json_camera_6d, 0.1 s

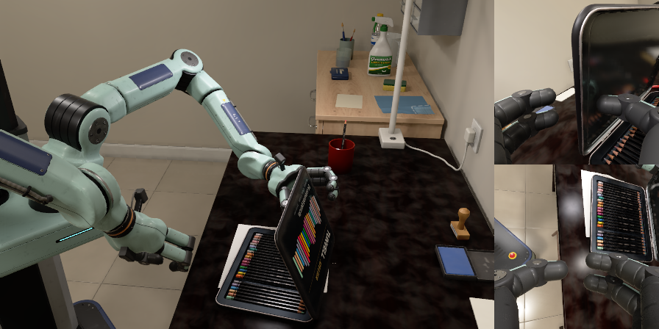R -158 195 967, 33 53 78, 93 -7 -35, 20, tips 0 -22 159, 15 20 160, -15 20 160. L 189 90 1181, 60 36 -72, -77 50 -39, 49, tips 0 37 160, 15 -35 160, -15 -34 160. Camera 785, -2 -88 -48
{"right": {"position": [-0.158, 0.195, 0.967], "rotation": [0.134, -0.848, 0.512, 0.933, -0.066, -0.354], "gripper": 0.020, "thumb": [0.000, -0.022, 0.159], "index": [0.015, 0.020, 0.160], "middle": [-0.015, 0.020, 0.160]}, "left": {"position": [0.189, 0.090, 1.181], "rotation": [-0.224, -0.788, -0.574, -0.771, 0.503, -0.390], "gripper": 0.049, "thumb": [0.000, 0.037, 0.160], "index": [0.015, -0.035, 0.160], "middle": [-0.015, -0.034, 0.160]}}

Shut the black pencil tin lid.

{"right": {"position": [-0.159, 0.195, 0.967], "rotation": [0.134, -0.848, 0.512, 0.933, -0.066, -0.353], "gripper": 0.021, "thumb": [0.000, -0.022, 0.159], "index": [0.015, 0.020, 0.160], "middle": [-0.015, 0.020, 0.160]}, "left": {"position": [0.185, 0.088, 1.177], "rotation": [-0.272, -0.743, -0.611, -0.834, 0.499, -0.236], "gripper": 0.050, "thumb": [0.000, 0.037, 0.158], "index": [0.015, -0.035, 0.160], "middle": [-0.015, -0.035, 0.160]}}
